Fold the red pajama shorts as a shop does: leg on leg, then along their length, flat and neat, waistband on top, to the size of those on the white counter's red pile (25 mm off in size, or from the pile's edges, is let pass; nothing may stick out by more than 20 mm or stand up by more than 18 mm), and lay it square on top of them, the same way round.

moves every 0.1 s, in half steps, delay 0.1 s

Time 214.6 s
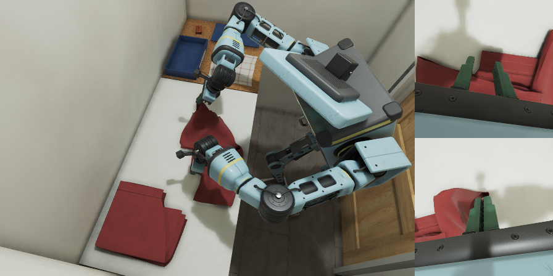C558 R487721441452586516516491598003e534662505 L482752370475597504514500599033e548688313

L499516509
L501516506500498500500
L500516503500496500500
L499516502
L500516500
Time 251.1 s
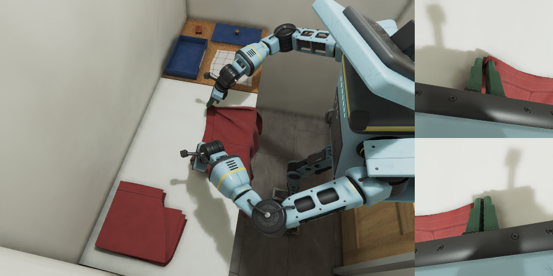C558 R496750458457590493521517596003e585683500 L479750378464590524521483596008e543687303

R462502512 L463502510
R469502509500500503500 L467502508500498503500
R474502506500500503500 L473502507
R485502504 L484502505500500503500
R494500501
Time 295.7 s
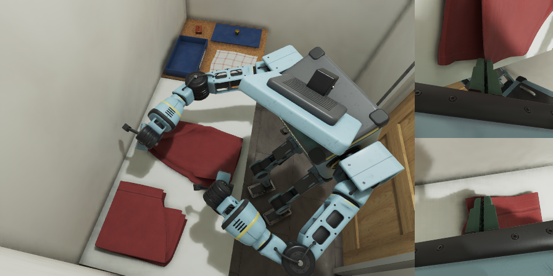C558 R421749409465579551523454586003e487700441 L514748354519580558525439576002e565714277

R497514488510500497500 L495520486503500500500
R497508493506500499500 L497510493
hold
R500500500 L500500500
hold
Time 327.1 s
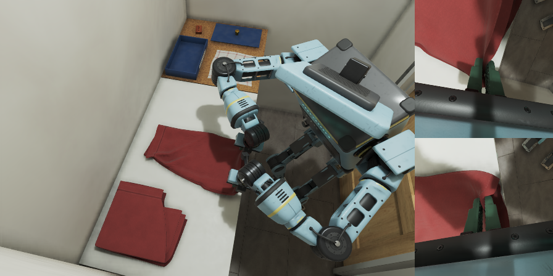C558 R539748394489596527596517477007e514686449 L528748349486597518596518477007e590702285

R537494493e505482476 L539494491
R539492491e508468469 L540492489
R539490491e508476469 L537490490
R539490491e506488475 L537488490
R534486490 L536484491
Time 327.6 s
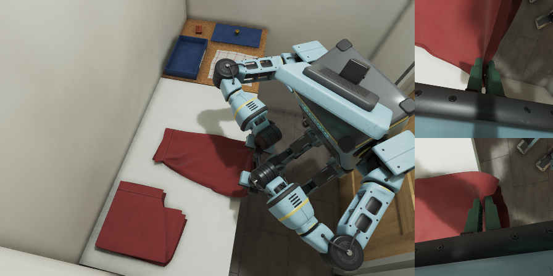C558 R549746391489596527596517477007e516681441 L539746347486597518596518477007e596701279

R533486492 L533486492
R532488493 L530488492
R526484494 L526484494
R522482494500500497500 L524482495498500496500
R521478495499500494500 L521478495497498493500
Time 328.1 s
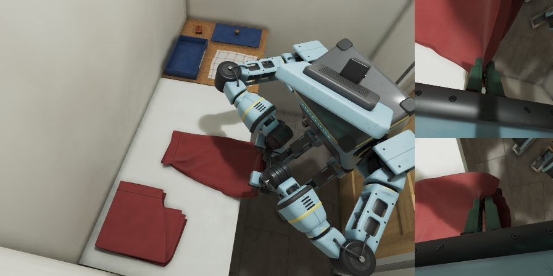C558 R557741389490596527596517477007e517679436 L547741345487598517596517477007e601699276

R520474497499500494500 L520474497499500494500
R518470496499500494500 L519470494499500494500
R518466496499500494500 L518466496499500494500
R517462497499500494500 L515464496499500494500
R514460498499498494500 L512460497499500494500
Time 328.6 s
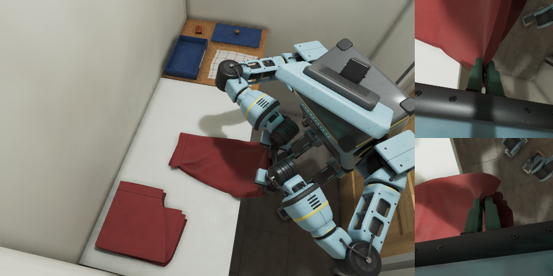C558 R562733388495596526597511477007e518676435 L552733344492598516597512477007e602694275

R511462495 L512460497499500494500e498470499
R510462497501500496500e506464502 L510462497498500496500
R508462499499502494500e509450509 L508464499498500496500
R506464499e506458512 L506464499499500494500
R503468500500500497500 L504468498
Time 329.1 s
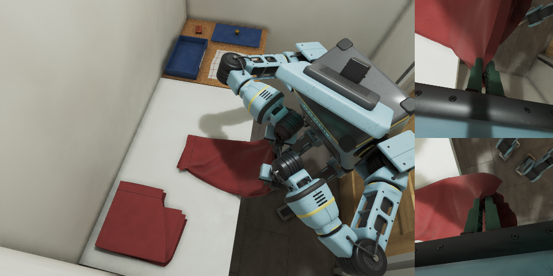C558 R564722388499597525597507477007e520666436 L554722343497599515597507477007e601687275

R501472498500498497500 L503470500500500497500
R501476498500500497500 L502474501
R502486501 L500486500
hold
hold
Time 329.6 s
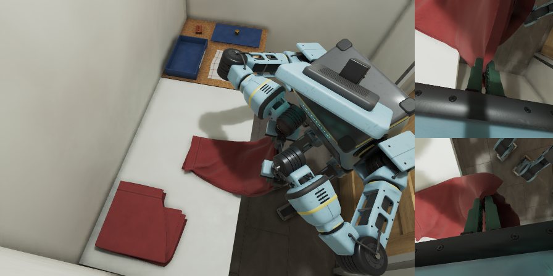C558 R565717388500597525597505477007e520664437 L554717343498599515597506477007e600685276

L500500500
hold
hold
hold
hold
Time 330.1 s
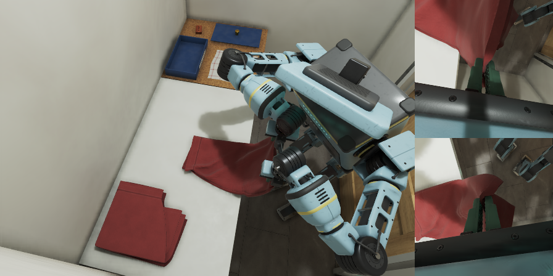C558 R565717388500597525597506477007e520664437 L554717343498599515597506477007e600685276

hold
hold
R500498500
hold
hold
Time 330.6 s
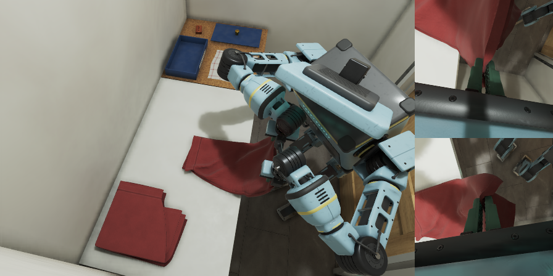C558 R565717388500597525597506477007e520664437 L554717343498599515597506477007e600685276

R500500500
hold
hold
hold
hold
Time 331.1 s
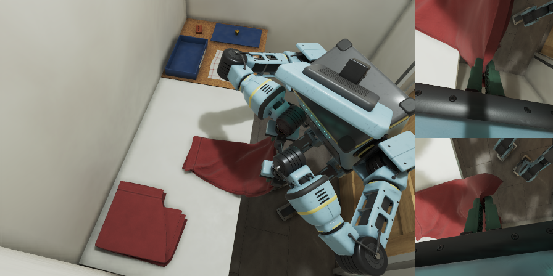C558 R565717388500597525597506477007e520664437 L554717343498599515597506477007e600685276

hold
hold
hold
hold
hold
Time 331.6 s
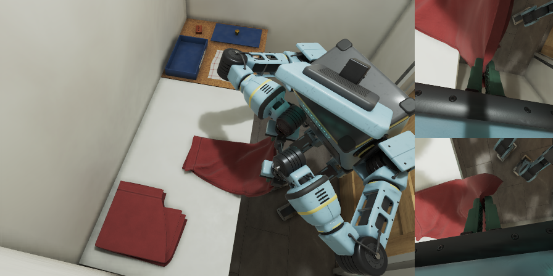C558 R565717388500597525597506477007e520664437 L554717343498599515597506477007e600685276

hold
hold
hold
hold
hold
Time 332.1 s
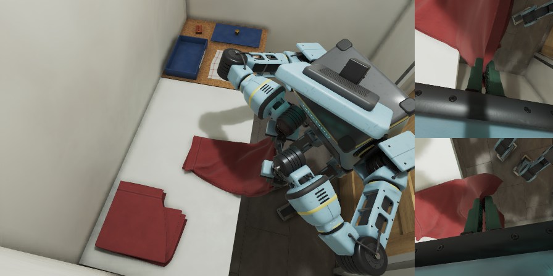C558 R565717388500597525597506477007e520664437 L554717343498599515597506477007e600685276

hold
hold
hold
hold
hold
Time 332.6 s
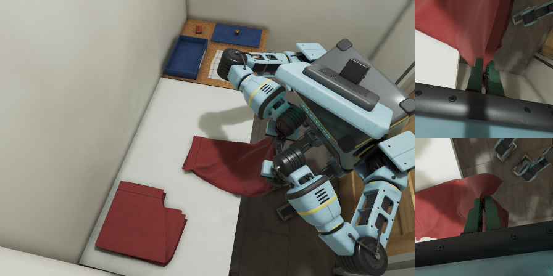C558 R565717388500597525597506477007e520664437 L554717343498599515597506477007e600685276

hold
hold
hold
hold
hold
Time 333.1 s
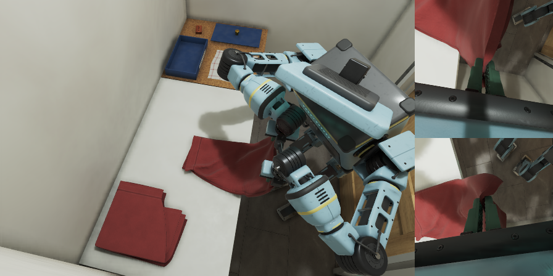C558 R565717388500597525597506477007e520664437 L554717343498599515597506477007e600685276

hold
hold
hold
hold
hold
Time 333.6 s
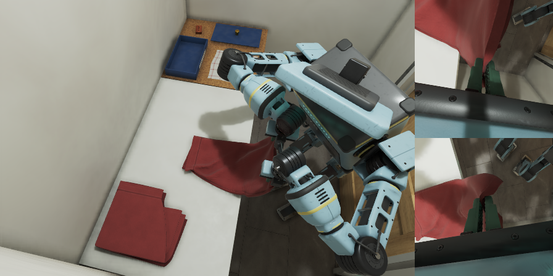C558 R565717388500597525597506477007e520664437 L554717343498599515597506477007e600685276

hold
hold
hold
hold
R501496498 L501496498500500497500
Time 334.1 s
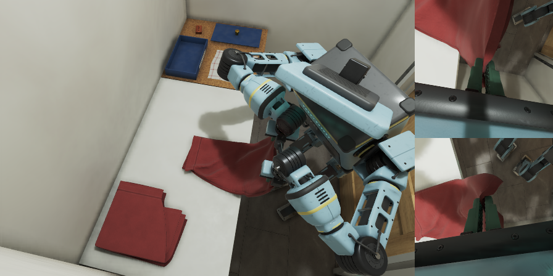C558 R565717388500597525597506477007e520664437 L554717343498599515597506477007e600685276

R504492495500500497500 L504492495
R506488495 L505486494
R507486493500500497500 L506484495500500497500
R507484493498500496500 L506484495
R507484493 L506484492498500496500
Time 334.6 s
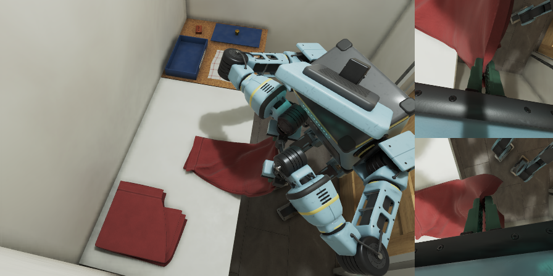C558 R566714386503597524597503477007e521663436 L556714342500599514597503477007e600683276

R507484493500500497500 L506484492
R507484493500498497500 L506484495500500497500
R506486495500500497500 L506486495500500497500
R505490496500500497500 L505490496500500497500
R502494497
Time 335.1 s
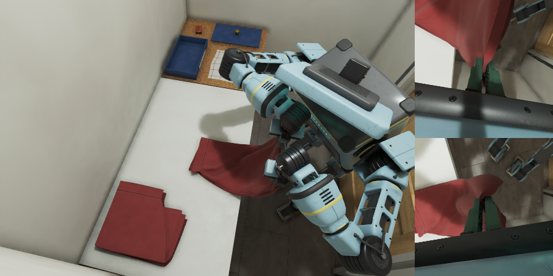C558 R568710384505597523597500477007e522662435 L557710340503599513597500477007e601681276

R501498498
hold
hold
hold
hold
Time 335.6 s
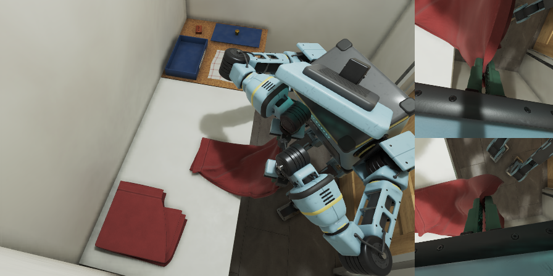C558 R568710384505597523597500477007e522662435 L557710340503599513597500477007e601681276

hold
R504500498 L508498496
R505500496 L515498493
R506500495 L516500492
R506500495 L515500493
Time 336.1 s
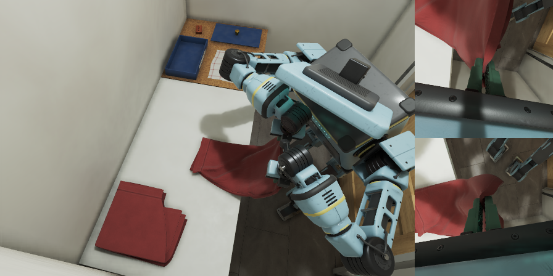C558 R569710383505597523597500477007e522662434 L560710339503599513597500477007e603681274

R504500495 L512500494
R502500494 L509500494
R499502494 L502502494500500497500
R496508495500500497500 L495508494
R491518496 L488518496500500497500
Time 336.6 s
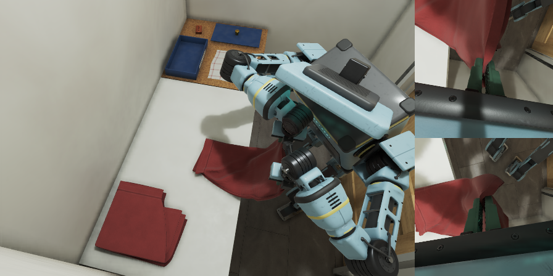C558 R569711382506597523597499478007e522663432 L561711337504599513597499478007e604682273

R485526497500500497500 L482524497500500497500
R482532497498500496500 L477530498500500497500
R480536498498500496500 L471536499498500496500
R477536498500500497500 L468536499498500496500e482512511
R474534498500500497500 L467534501500500497500e481510513
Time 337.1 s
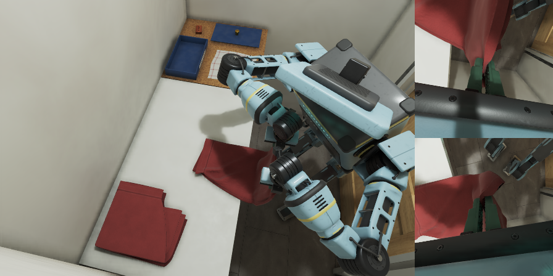C558 R564720381509597523597496478007e520669435 L554720337508599512597495478007e600686276

R472530502499500494500 L466530503501500496500e479510515
R468526504499500494500 L463526503499500494500
R461522506498500496500 L456520505498500496500
R455522507498500496500 L455522507499500494500
R451520506497500493500 L451520506499500494500
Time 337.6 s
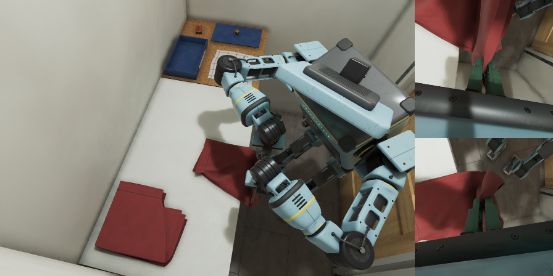C558 R554727382514597522597491478007e516676441 L543727338512599512597490477007e593689281

R449520505497500493500 L448520507499500494500
R451522506499500494500 L450520508498500496500
R453522508499500494500 L453520508498500496500
R457522508498500496500 L455522507499500494500
R460524508498500496500 L458524507499500494500
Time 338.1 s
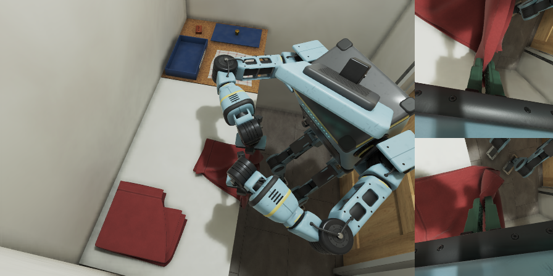C558 R541733384520596520596485478007e514682448 L530733340518598511596485477007e583691291

R464526506498500496500 L461524506498500496500
R465526504500500497500 L464524506498500496500
R468526504500500497500 L466526505
R469526505499500494500 L469526505500500497500
R471526506 L471524506498500496500
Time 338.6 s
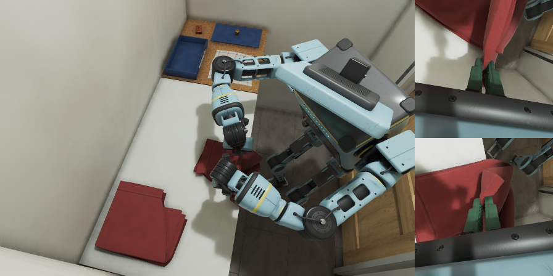C558 R532740386524595519595480478007e514687452 L520740341522597509595481477007e576693301

R472524504500500497500e499508504 L471524506498500496500
R475524504500500497500e499506504 L475524504
R478522504500500497500 L478524504500500497500
R480522503500500497500 L478522504
R480520503498500499500 L480518503498500499500
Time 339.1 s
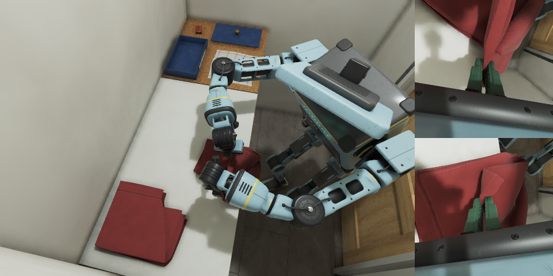C558 R525746387527594519595477478007e513690453 L513746343525596509595477478007e571696310

R483518503498500499500 L483516503
R486516502 L486514502498500499500
R492510501498500499500 L492510501
hold
hold
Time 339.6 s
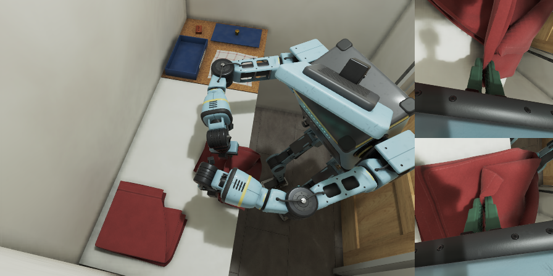C558 R522750387528594518595476478007e513692454 L510750343526596507594476478007e569696315

hold
hold
hold
L498498499
hold
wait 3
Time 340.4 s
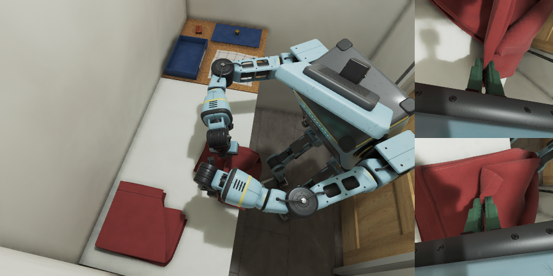C558 R522750387528594518595476478007e513692454 L510749343526596508594476478007e569696315

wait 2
R499504502502500501500 L497504500502500501500
R497510500502500504500 L494506501502500504500
R496516499503500507500 L494508501501498506500e502498494
R494518501501500508500 L496510499501498506500e500498493
R494518501502500511500 L494512501501500506500
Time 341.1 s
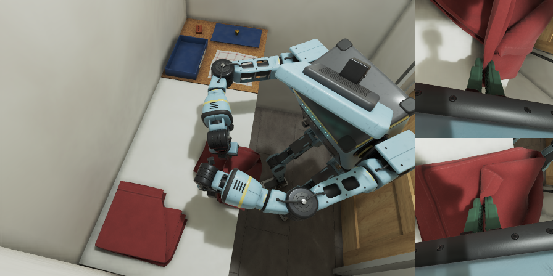C558 R521752387525595519595480478007e513692453 L509751343523597509595479478007e570696314

R494520501502500511500 L494512501503500507500
R494518501503500510500 L493510500503500507500
R494518501501500508500 L493512500501500506500
R494514501501500508500 L494510501501500506500
R496512502503500507500 L497506500
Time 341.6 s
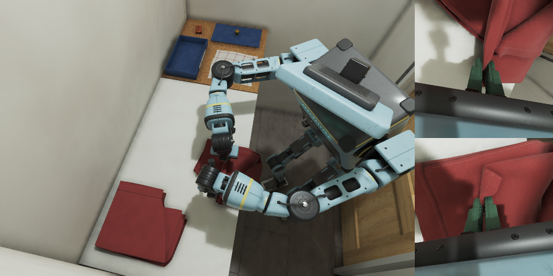C558 R520757388516597521597489477007e514693452 L508754344518598510596485478007e571698312

L498502499500500503500
R500504500
hold
hold
R499502502
R493502503 L494500501
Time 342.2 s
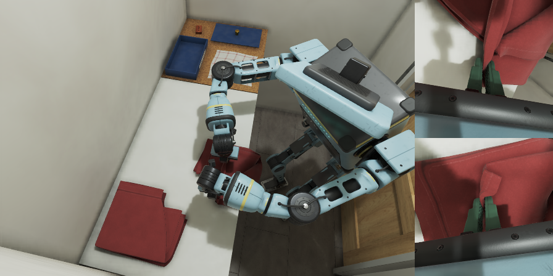C558 R519758388514597522597492477007e514693452 L508755344516598510597486478007e571699311

R489502505 L489500502
R485504504 L485500504500500503500
R482502504 L485500504
R479502505 L483500503500500503500
R478502506 L482500504502500504500
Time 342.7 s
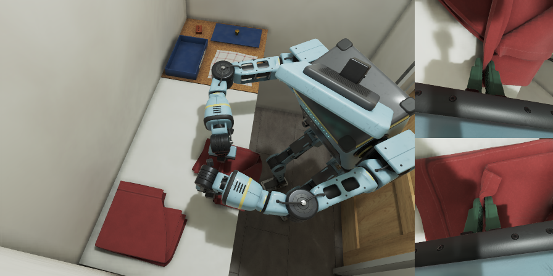C558 R516758388514597522597491477007e514693452 L504755344515598511597487478007e569698315

R477502508 L479500505501500506500
R475502507 L479502505
R475502507 L479500505500500503500
R476502505 L479500505502500504500
R476502505 L479500505501500506500
